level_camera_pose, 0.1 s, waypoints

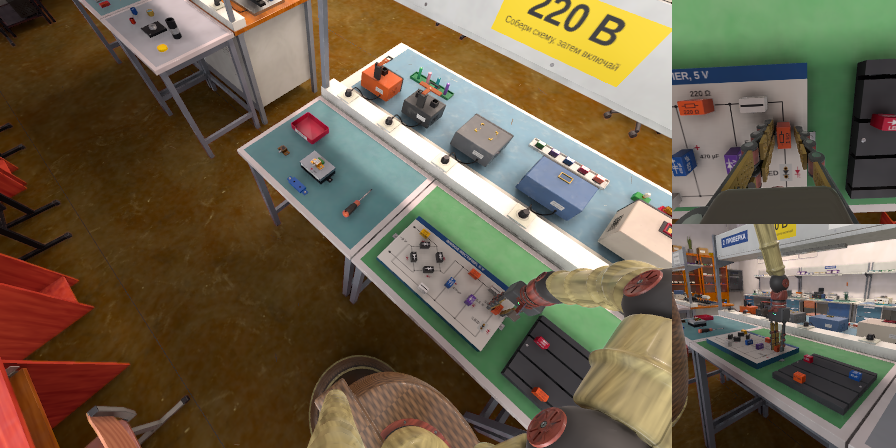R 561 1005 183, -1 100 -1, 69 0 -72, 32. Base. Camera 1054, 0 89 45, 100 0 0
R640751296499600499569500428032 B500500500

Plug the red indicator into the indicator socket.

R640750296499600500569500428032
